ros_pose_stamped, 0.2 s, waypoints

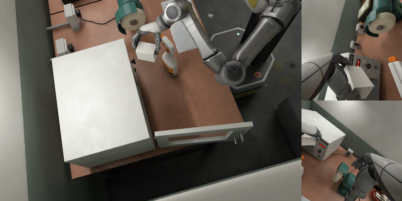R 573 -97 1190, 0 0 -100, 100 0 0, 104, tips 9 -10 133, 25 112 135, 7 113 135, -11 113 131. L 706 219 1064, 30 40 -87, -80 60 -1, 80, tips 11 -3 134, 25 -99 136, 6 -98 136, -11 -97 131. Camera 747 839 2015, 1 -36 -93, -96 25 -11
right_pose: {position: {x: 0.5728, y: -0.0966, z: 1.1896}, orientation: {x: -0.707, y: -0.707, z: 0.001, w: 0.001}}
right_gripper: {position: 0.1037}
right_thumb: {thumb_x: 0.0088, thumb_y: -0.0100, thumb_z: 0.1331}
right_index: {index_x: 0.0249, index_y: 0.1122, index_z: 0.1349}
right_middle: {middle_x: 0.0065, middle_y: 0.1127, middle_z: 0.1353}
right_ring: {ring_x: -0.0114, ring_y: 0.1131, ring_z: 0.1313}
left_pose: {position: {x: 0.7061, y: 0.2193, z: 1.0640}, orientation: {x: -0.434, y: 0.863, z: 0.113, w: 0.231}}
left_gripper: {position: 0.0799}
left_thumb: {thumb_x: 0.0108, thumb_y: -0.0028, thumb_z: 0.1339}
left_index: {index_x: 0.0248, index_y: -0.0994, index_z: 0.1357}
left_middle: {middle_x: 0.0065, middle_y: -0.0983, middle_z: 0.1355}
left_ring: {ring_x: -0.0113, ring_y: -0.0966, ring_z: 0.1311}

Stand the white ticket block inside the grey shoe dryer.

right_pose: {position: {x: 0.5728, y: -0.0966, z: 1.1896}, orientation: {x: -0.707, y: -0.707, z: 0.001, w: 0.000}}
left_pose: {position: {x: 0.7006, y: 0.2653, z: 1.0329}, orientation: {x: -0.436, y: 0.863, z: 0.115, w: 0.230}}
left_gripper: {position: 0.0652}
left_thumb: {thumb_x: 0.0107, thumb_y: -0.0256, thumb_z: 0.1333}
left_index: {index_x: 0.0242, index_y: -0.0863, index_z: 0.1356}
left_middle: {middle_x: 0.0063, middle_y: -0.0930, middle_z: 0.1353}
left_ring: {ring_x: -0.0113, ring_y: -0.0929, ring_z: 0.1312}
